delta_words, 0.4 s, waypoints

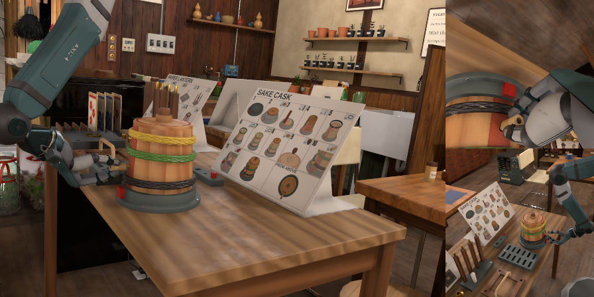R -219 242 855, 84 -1 54, -24 89 40, 9, tips 15 31 124, 21 57 125, 4 54 125. Base. Camera 323, 2 20 98, 100 -9 0

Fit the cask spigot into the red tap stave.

R right 5 away 4 tipaway 0 close 9t501508498i499494498m500498499
